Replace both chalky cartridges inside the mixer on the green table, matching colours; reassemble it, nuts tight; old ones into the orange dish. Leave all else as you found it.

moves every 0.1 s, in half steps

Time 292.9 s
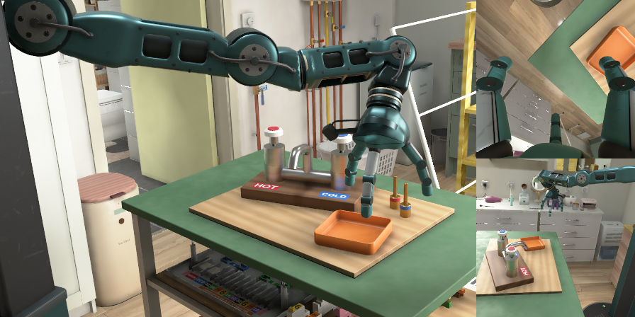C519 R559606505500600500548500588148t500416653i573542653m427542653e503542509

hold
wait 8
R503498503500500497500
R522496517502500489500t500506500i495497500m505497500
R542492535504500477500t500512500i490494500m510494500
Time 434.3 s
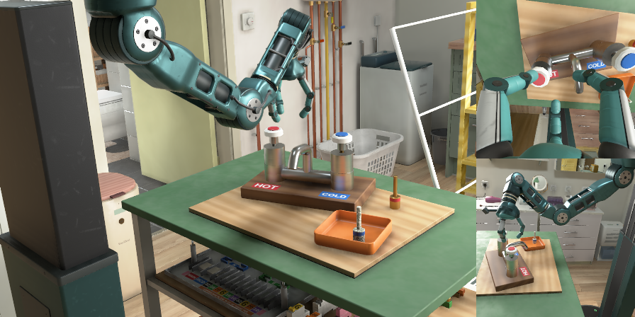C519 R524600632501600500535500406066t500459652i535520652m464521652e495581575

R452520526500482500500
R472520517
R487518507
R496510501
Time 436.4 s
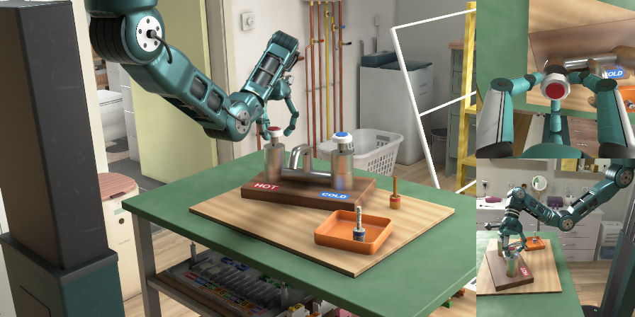C519 R517613636501600500542500409049t500467652i528516652m472516652e489586573

Rt500504500i497498500m504498500
Rt500499500i496498500m499500500
Rt500507498i490494497m510494497
Rt500516494i480488490m521488490
Rt500524490i472484484m530483484
hold
Rt500522491m528484485
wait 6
R500482500
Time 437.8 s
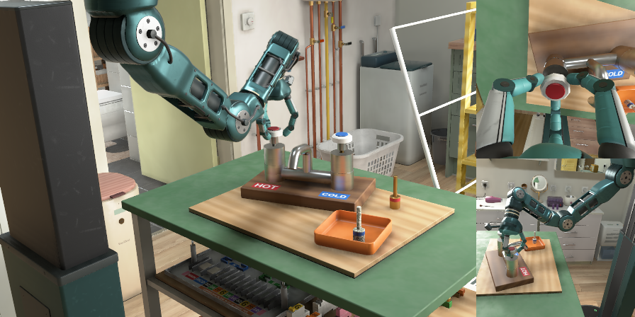C519 R517613636501600500542500409044t500470651i526515652m474515652e489586573

R499462499
R497440497501506501500
R494432486501512501500
R483444455504518499500
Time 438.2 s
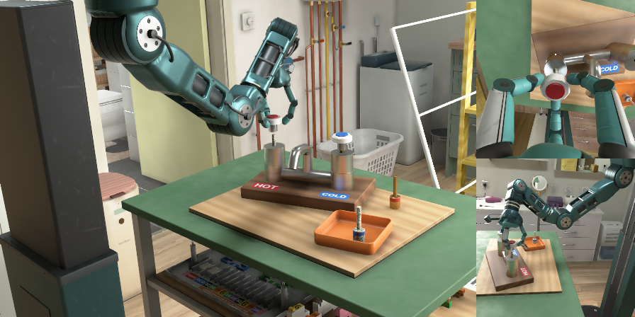C519 R517603635500600501538501408044t500470651i526515651m474515652e491583575

R471474424506524497500
R466514406508528497500
R469538403511528497500
R476550401508528500500
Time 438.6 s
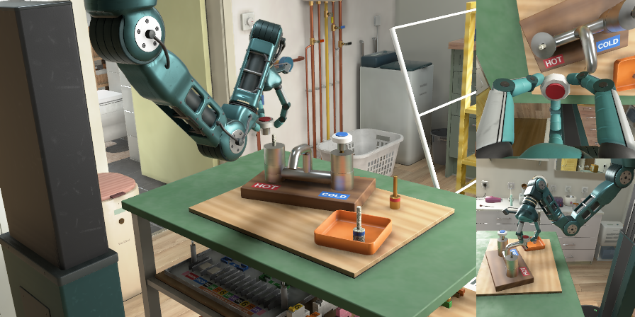C519 R511603618504600508520507402044t500470651i526515651m474515652e485597563

R485552401503528500500
R500554402497528503500
R513552404493528504500
R527550406487528507500
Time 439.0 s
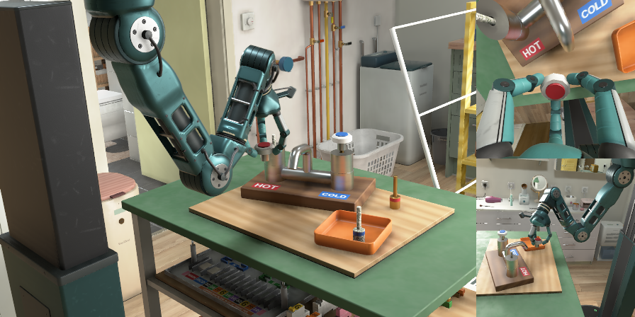C519 R510614597504600507500507400044t500470651i526515651m474515652e477608546

R534552411486528509500
R537560419490530507500
R532570428496528501500
R522580446497526500500
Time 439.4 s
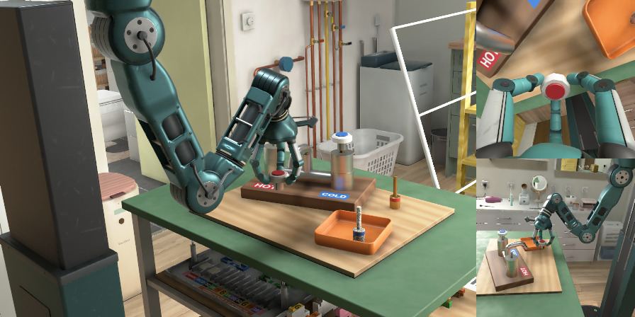C519 R518627579500600501479501402044t500470651i526515651m474515652e471612535

R512584467499524499500
R507578487499520499500
R503564497499516499500
R501546501
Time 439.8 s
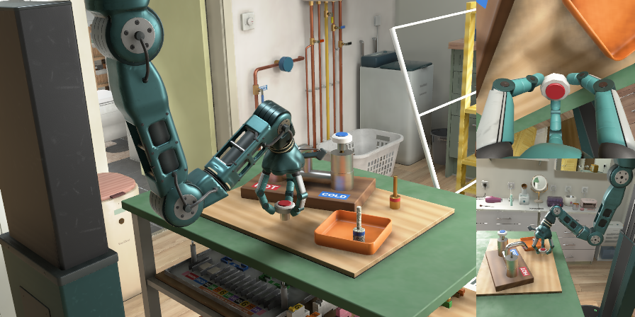C519 R519643575500600500464500407044t500470651i526515651m474515652e462615529

R500532500501502499500
hold
hold
R499500501
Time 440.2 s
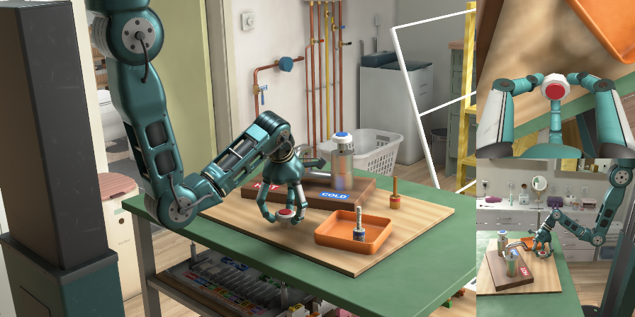C519 R519647575500600500463500407044t500470651i526515651m473515652e460615528

hold
Rt500516494i479488490m522487490
R500502500t500506498i492496497m508495497
Rt500499500i501500500m499500500
Rt500499500
R500500500t500499500i501501500m499501500
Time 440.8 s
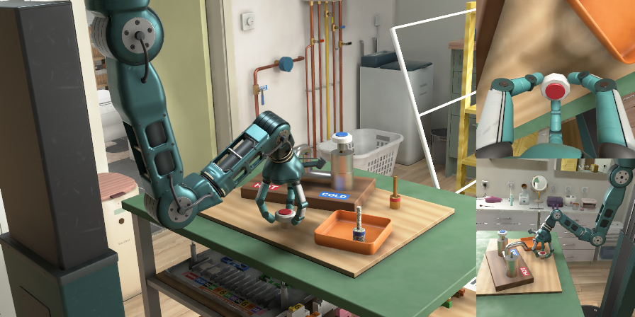C519 R519647575500600500464500407048t500467652i528516652m471516652e460615528

Rt500498500i501501500m498501500
R500496500t500494500i505503500m495503500
R500482500t500489500i510506500m491505500
R500464500
R500444500
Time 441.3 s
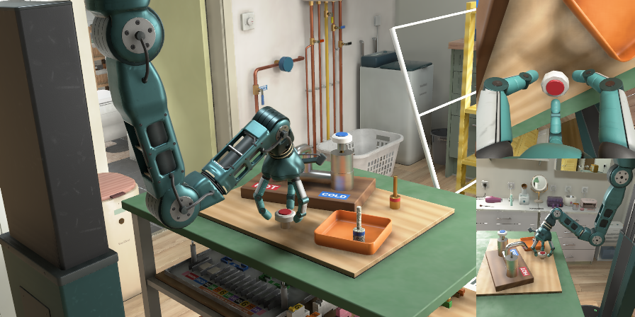C519 R519643575500600500464500407067t500458652i536521652m464521652e461615529

R500428500t500498501
R497412509500490500500i501501501
R492404523500480500500
R479414550501474499500
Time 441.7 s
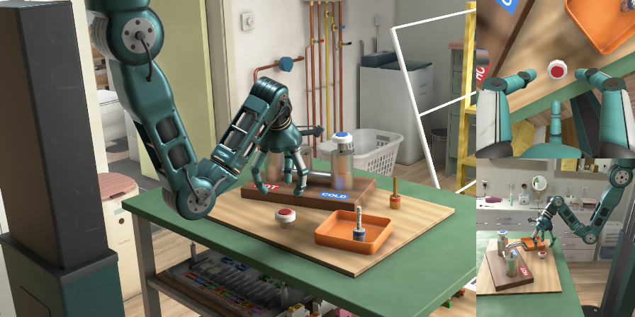C519 R518626577501600501470501405072t500456653i539522653m462522652e471612534

R467432574504470496500
R460450592506470497500
R462464599503470500500
R473472605499470501500
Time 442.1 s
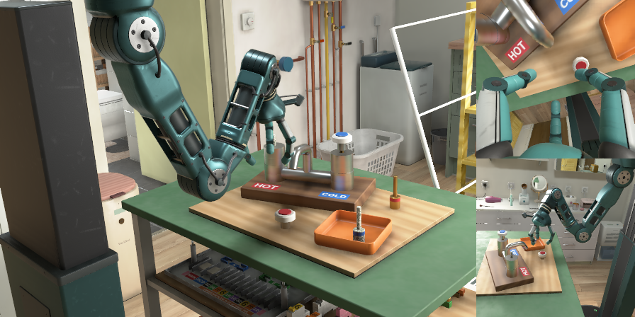C519 R512615592503600504488504401072t500456653i539522653m462522652e477608547

R487472608494468503500
R505472609494468503500
R520474609497470503500
R529482607500470503500
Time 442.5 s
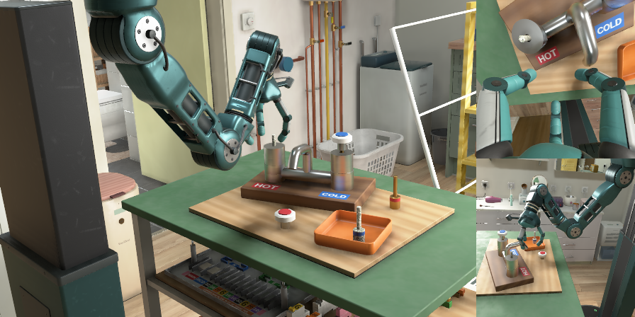C519 R510609615501600500512500401072t500456653i539522653m462522652e484597564

R535498601503470500500
R529532579503470500500
R522564552503474500500
R512574525503478500500
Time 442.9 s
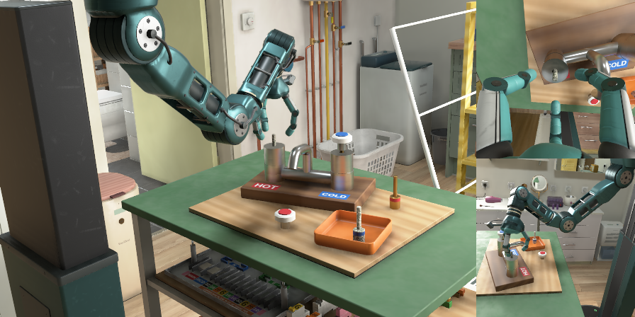C519 R516614635499600499535499406072t500456653i539522653m462522652e488588573

R507568507503484497500
R504552499501492499500
R501536496
R501518499
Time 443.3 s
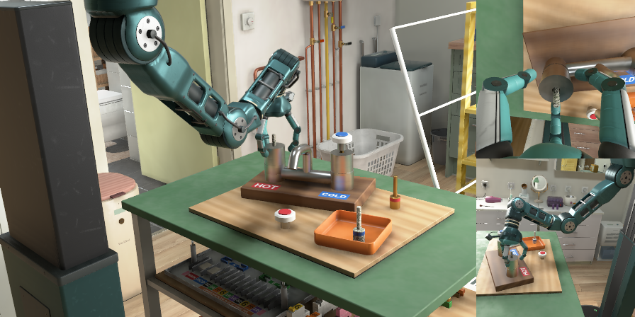C519 R517625636500600499542500409072t500456653i539522653m462522652e487590571

hold
hold
hold
R499500499t500503500i497498500m502499501
Rt500505500i495497500m504498501
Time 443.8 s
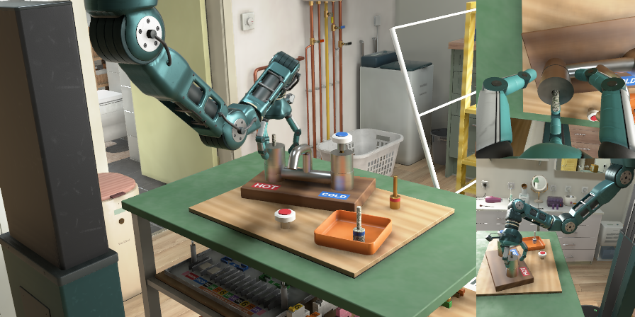C519 R517626636500600500542500409072t500456653i538522653m462522652e487590571

Rt500505500m504498500
Rt500506500i495497500m505497500
Rt500506500i495497500m505497500
Rt500506500i495497500
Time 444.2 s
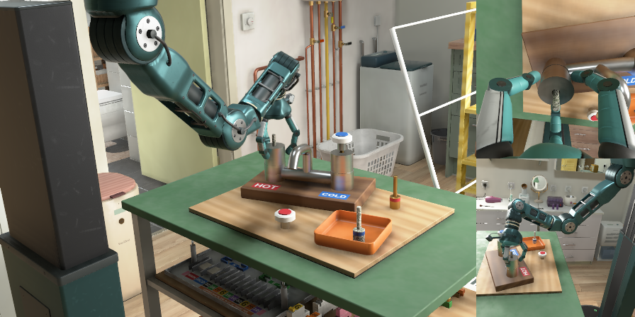C519 R517626636500600500542500409057t500464653i532518653m468519653e487590571

Rt500506500i495497500m505497500
Rt500502499i498499499m502499499
Rt500505498i493496498m507496498
Rt500509497i487493496m512493496
Rt500512496i484491494m515491494
hold
